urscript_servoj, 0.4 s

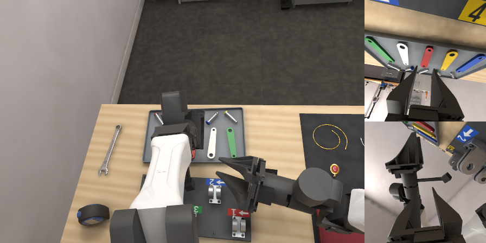R joints 68 29 119 -60 86 -41, 294 225 129, 32 95 2, -72 25 -65, 33. L joints -3 -3 129 20 84 -9, 402 306 46, 56 -8 -82, 13 99 0, 36. Camera 82 224 720, 49 14 -86, 0 -99 -16
servoj([1.1797, 0.5076, 2.0824, -1.0388, 1.5005, -0.7074]) # right
rq_move(144) # right
servoj([-0.0507, -0.0463, 2.2450, 0.3499, 1.4661, -0.1493]) # left
rq_move(133) # left

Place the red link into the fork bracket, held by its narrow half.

servoj([1.1797, 0.5103, 2.0826, -1.0625, 1.4989, -0.7141]) # right
servoj([-0.0507, -0.0459, 2.2454, 0.3480, 1.4650, -0.1501]) # left
rq_move(131) # left
